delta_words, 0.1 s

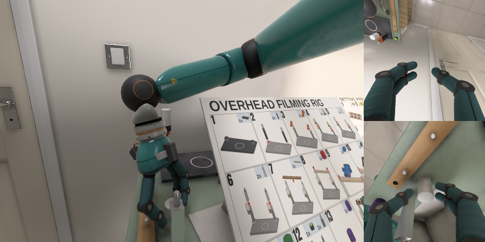R -22 222 234, 24 96 -12, 53 -3 85, 42, tips 0 -30 145, 12 29 147, -12 29 147. L -336 -265 237, -15 91 40, -93 0 -36, 28, tips 0 23 145, 12 -22 147, -12 -22 147. Base. Head -46 11. Camera 267, 0 18 98, 100 0 0

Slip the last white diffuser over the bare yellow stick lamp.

R right 0 close 11t500508500i500492500m500493500 L right 0 close 1t500500500i500500500m500500500 B500500500 E501500
